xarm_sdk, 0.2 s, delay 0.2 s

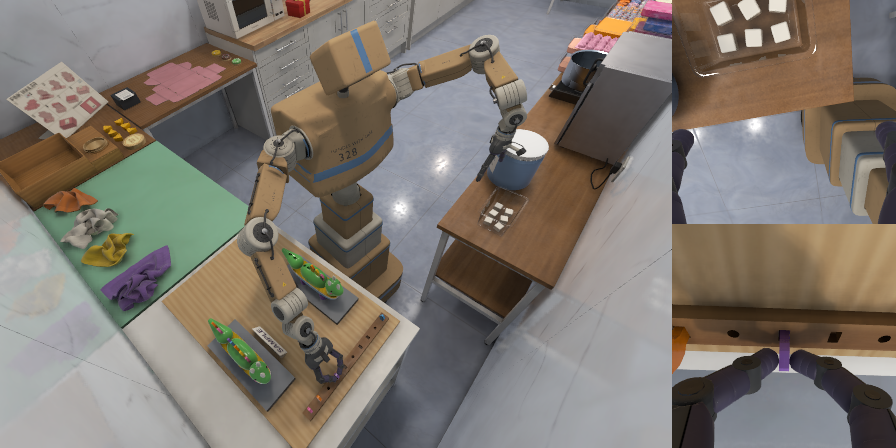R 539 -536 854, 50 7 -87, -14 99 0, 7, tips 0 -12 146, 0 12 146. L 431 358 1042, 0 0 -100, 0 -100 0, 126, tips 0 75 146, 0 -74 147. Base. Camera 769 -646 1915, -49 37 -79, 66 75 -7
right.set_servo_cartesian([539.3, -535.7, 853.5, 179.8, 30.0, -172.2])
right.set_gripper_position(48)
right.move_thumb(0.0, -12.0, 145.8)
right.move_index(0.0, 11.7, 146.4)
left.set_servo_cartesian([430.7, 357.8, 1042.2, 180.0, 0.1, 0.0])
left.set_gripper_position(850)
left.move_thumb(0.0, 74.6, 146.0)
left.move_index(0.0, -74.1, 146.5)
base.move(0.0, 0.0, 0.0)

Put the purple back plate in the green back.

right.set_servo_cartesian([539.3, -535.6, 853.5, 179.8, 30.0, -172.2])
right.set_gripper_position(0)
right.move_thumb(0.0, -5.5, 143.2)
right.move_index(0.0, 1.5, 142.9)
left.set_servo_cartesian([430.8, 357.5, 1042.2, 180.0, 0.2, 0.0])
base.move(-0.1, 0.0, 0.0)
